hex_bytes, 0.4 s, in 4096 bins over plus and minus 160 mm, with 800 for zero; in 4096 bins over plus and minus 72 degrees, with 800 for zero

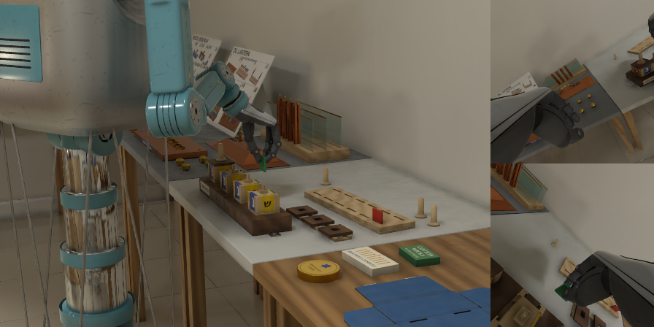R 27 435 1880, 4 100 1, 94 -4 34, 1, tips 15 39 124, 22 55 125, 4 55 125. L -373 336 2196, 12 99 -9, -85 5 -52, 12, tips 15 -33 124, 21 -60 126, 4 -61 125. Base. Camera 553, -1 23 97, 100 3 0

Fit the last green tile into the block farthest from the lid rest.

9966827C47FC7FF809FFF800800800800800800800800800800800800800800800E03800800800800800800800800800800800800
